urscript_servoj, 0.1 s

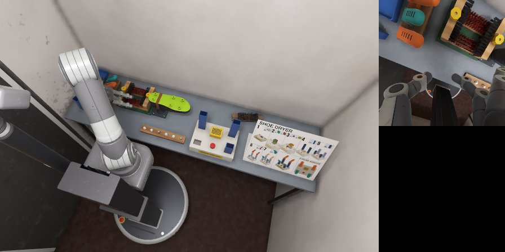R joints -31 22 13 128 -31 32 123, 393 274 199, 12 -2 -99, 37 -93 6, 46, tips 0 -35 175, 30 122 159, 0 34 178, -30 123 159. Torso joints 862. Base. Camera -163 -384 1368, 42 13 -90, 29 -96 -1
servoj([-0.5398, 0.3831, 0.2308, 2.2382, -0.5381, 0.5666, 2.1404])
rq_move(179)
set_thumb([0.000, -0.035, 0.175])
set_index([0.030, 0.122, 0.159])
set_middle([0.000, 0.034, 0.178])
set_ring([-0.030, 0.123, 0.159])
set_torso([0.862])
set_base([0.000, 0.000, 0.0000])

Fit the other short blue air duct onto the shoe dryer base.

servoj([-0.6165, 0.4595, 0.2508, 2.1315, -0.5856, 0.5696, 2.0974])
rq_move(178)
set_index([0.030, 0.126, 0.156])
set_ring([-0.030, 0.125, 0.156])
set_base([0.000, 0.000, -0.0002])
